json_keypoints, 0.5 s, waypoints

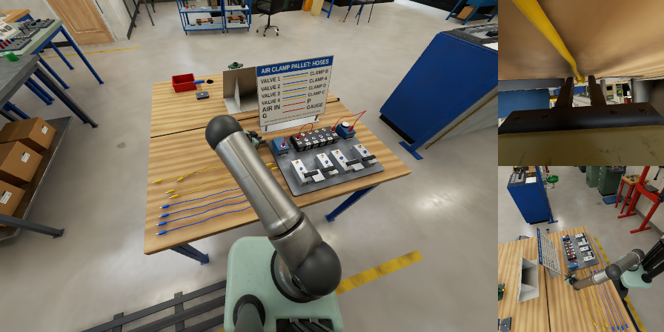R 681 77 15, 52 -66 -53, 78 62 0, 24. Base. Head 0 55. Camera 4 150 713, 58 0 -82, 0 -100 0
{"arm": {"points": [618.1, 157.1, 79.0, 663.9, 64.0, 14.9, 698.0, 90.9, 14.9]}, "base": [0.0, 0.0, 0.000], "head": [0.001, 0.958]}

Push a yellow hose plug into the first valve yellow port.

{"arm": {"points": [621.2, 156.1, 99.1, 672.7, 69.8, 32.7, 688.8, 81.7, 32.7]}, "base": [0.0, 0.1, 0.000]}
